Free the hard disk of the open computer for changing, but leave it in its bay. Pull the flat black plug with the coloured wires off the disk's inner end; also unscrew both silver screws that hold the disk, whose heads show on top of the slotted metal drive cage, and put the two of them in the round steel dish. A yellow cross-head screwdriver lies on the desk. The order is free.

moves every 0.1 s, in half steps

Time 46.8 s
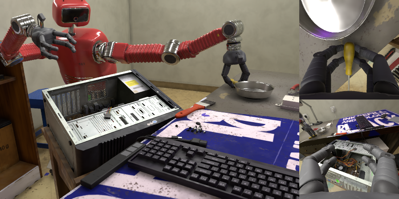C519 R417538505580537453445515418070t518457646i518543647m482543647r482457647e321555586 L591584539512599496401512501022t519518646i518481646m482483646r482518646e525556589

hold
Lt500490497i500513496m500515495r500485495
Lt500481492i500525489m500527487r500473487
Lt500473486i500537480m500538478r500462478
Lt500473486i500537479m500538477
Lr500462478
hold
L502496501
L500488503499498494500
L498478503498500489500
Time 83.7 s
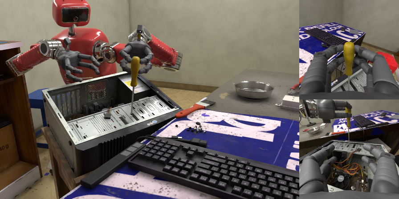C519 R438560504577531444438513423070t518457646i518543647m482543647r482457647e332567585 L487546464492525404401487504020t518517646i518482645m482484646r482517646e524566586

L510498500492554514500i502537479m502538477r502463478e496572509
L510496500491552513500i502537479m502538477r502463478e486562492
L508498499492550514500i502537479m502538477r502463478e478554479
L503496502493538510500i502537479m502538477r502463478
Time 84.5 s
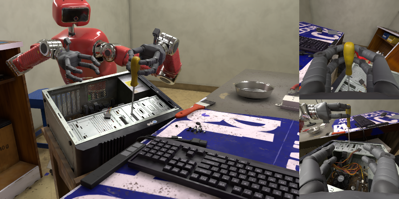C519 R438560504577531444438513423070t518457646i518543647m482543647r482457647e332567585 L487546464453517413412479543020t518517646i518482645m482483646r482517646e520580584

Li502537479m502538477r502463478
Li502537479m502538477r502463478
L500500503i502537479m502538477r502463478
L499502504i502537479m502538477r502463478
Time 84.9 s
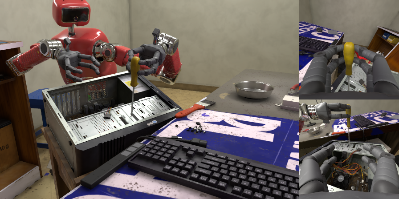C519 R438560504577531444438513423070t518457646i518543647m482543647r482457647e332567585 L487546464454517413412479543020t518517646i518482645m482483646r482517646e520581584

L499504504500496500500i502537479m502538477r502463478
L497504505501490498500i502537479m502538477r502463478
L497504505505476493500i502537479m502538477r502463478
L495504504508460489500i502537479m502538477r502463478e517468517
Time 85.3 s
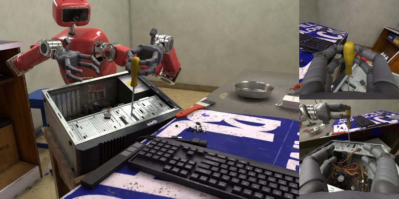C519 R438560504577531444438513423070t518457646i518543647m482543647r482457647e332567585 L487546465465519408407481532020t518517646i518482645m482483646r482517646e521581585

L490504503508452486500i502537479m502538477r502463478
L489504502509446484500i502537479m502538477r502463478
L490506500509440484500i502537479m502538477r502463478
L492504501509438484500i502537479m502538477r502463478
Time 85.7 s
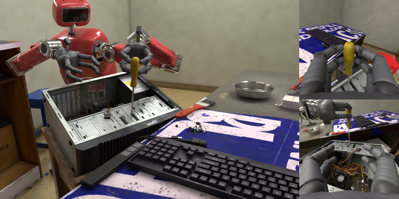C519 R438560504577531444438513423070t518457646i518543647m482543647r482457647e332567585 L486546465504525403401491493020t519518646i518482645m482483646r482517646e523568586

L496504502509440484500i502537479m502538477r502463478e482338477
L494504501508444486500i502537479m502538477r502463478e458342465
L493502500505458489500i502537479m502537477r502463478
L496500499505472493500i502537479m502537477r502463478
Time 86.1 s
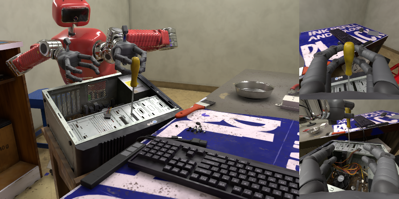C519 R438560504577531444438513423070t518457646i518543647m482543647r482457647e332568585 L486546465538527412408501460020t519518646i518482645m482484646r482517646e517539580

L500496500504486498500i502537479m502538477r502463478
L503492500502498501500i502537479m502538477r502463478
L507492500498524506500i502537479m502538477r502463478
L510492503495546511500i502537479m502538477r502463478
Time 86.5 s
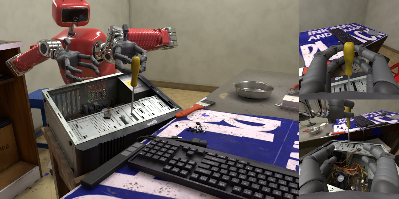C519 R438560504577531444438513423070t518457646i518543647m482543647r482457647e332567585 L487546464531529409406499467020t518517646i518482645m482484646r482517646e517538580

L511496505493558517500i502537479m502538477r502463478
L506496502491558516500i502537479m502538477r502463478
L507496500492556514500i502537479m502538477r502463478
L507496500491554513500i502537479m502537477r502463478
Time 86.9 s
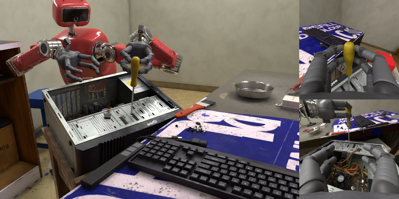C519 R438560504577531444438513423070t518457646i518543647m482543647r482457647e332567585 L487546464490525404401487507020t518517646i518482645m482484646r482517646e523569585

L509496501491552513500i502537479m502537477r502463478
L510500500492552514500i502537479m502537477r502463478e486552495
L507496500493548513500i502537479m502537478r502463478e481538482
L502496501494532508500i502537479m502537478r502463478
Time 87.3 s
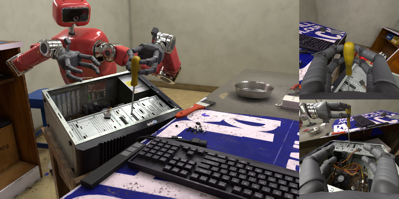C519 R438559504577531444438513423070t518457646i518543647m482543647r482457647e332567585 L487546464459518411410479538020t518517646i518482645m482484645r482517646e521580584

Li502537479m502538478r502463478
Li502537479m502538478r502463478
Li502537479m502537478r502463478
Li502537479m502537478r502463478
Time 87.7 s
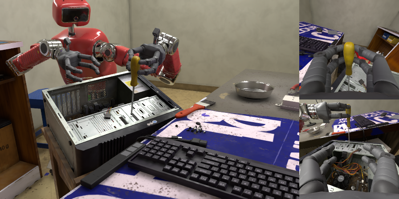C519 R438560504577531444438513423070t518457646i518543647m482543647r482457647e332567585 L487546464453517413412479543020t518517646i518482645m482484646r482517646e520581584

Li502537479m502537478r502463478
L500498503i502537479m502537478r502463478
L499502504i502537479m502537478r502463478
L499504504i502537479m502537478r502463478
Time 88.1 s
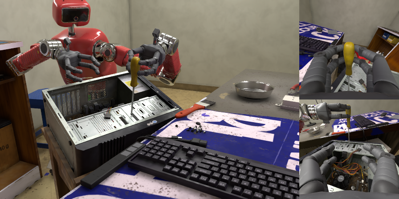C519 R438560504577531444438513423070t518457646i518543647m482543647r482457647e332567585 L487546465453517413412479543020t518517646i518482645m482484646r482517646e520582584

L498504503501496498500i502537479m502537478r502463478
L498504503502488497500i502537479m502537478r502463478
L498504503506472492500i502537479m502537478r502463478e515484520
L495504504507458487500i502537479m502537478r502463478
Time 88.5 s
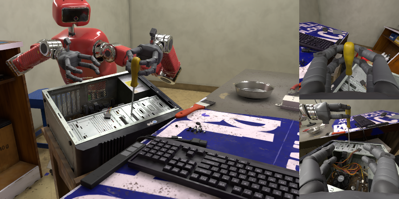C519 R438560504577531444438513423070t518457646i518543647m482543647r482457647e332567585 L487546465466520408406482530020t519517646i518482645m482484646r482517646e521581585

L489504505508450486500i502537479m502537478r502463478
L489506502509444484500i502537479m502537478r502463478
L490506500509440484500i502537479m502537478r502463478
L493504503509438484500i502537479m502537478r502463478
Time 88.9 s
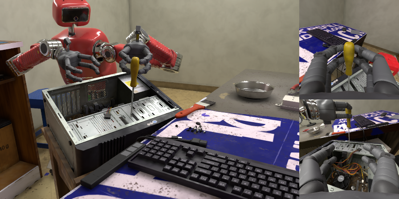C519 R438560504577531444438513423070t518457646i518543647m482543647r482457647e332567585 L486546465506526404401492491020t519518646i518482645m482484646r482517646e523568585

L494504501509438484500i502537479m502537478r502463478e477330474
L494504501508446486500i502537479m502537478r502463478
L490502497505458489500i502537479m502537478r502463478
L491500499505474493500i502537479m502537478r502463478
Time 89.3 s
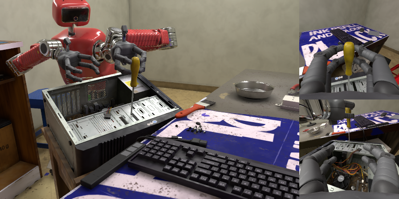C519 R438560504577531444438513423070t518457646i518543647m482543647r482457647e332567585 L486546465539527412409501459020t519518646i518482645m482483646r482517646e517538579

L503496500504488498500i502537479m502537478r502463478
L506492499502504501500i502537479m502537478r502463478
L506492502497528508500i502537479m502537478r502463478
L511492505494550515500i502537479m502537478r502463478
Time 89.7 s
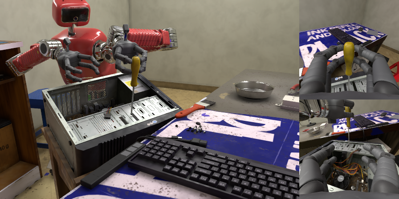C519 R438560504577531444438513423070t518457646i518543647m482543647r482457647e332567585 L486546464530529409405498468020t518517646i518482645m482484646r482517646e518539580

L512496504491560516500i502537479m502537478r502463478
L507496500491558513500i502537479m502537478r502463478
L504496501492554514500i502537479m502537478r502463478
L506496502492554514500i502537479m502537478r502463478
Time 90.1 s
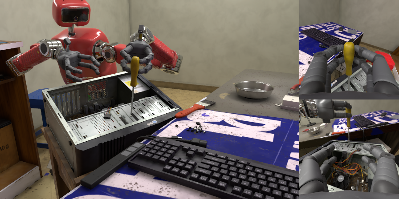C519 R438560504577531444438513423070t518457646i518543647m482543647r482457647e332567585 L487546464488525404401486509020t518517646i518482645m482484645r482517646e523569586

L510496500492552514500i502537479m502537478r502463478e490568503
L510498500492550514500i502537479m502537478r502463478e482556487
L506496499492546511500i502537479m502537478r502463478e480540480
L502498501494528508500i502537479m502537478r502463478
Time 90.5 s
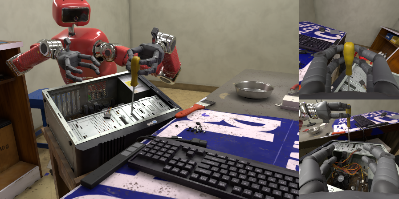C519 R438560504577531444438513423070t518457646i518543647m482543647r482457647e332567585 L487546464455517412411479541020t518517646i518482645m482484646r482517646e520580584

Li502537479m502537478r502463478
L499500504500502500500i502537479m502537478r502463478
L500498503i502537479m502537478r502463478
Li502537479m502537478r502463478
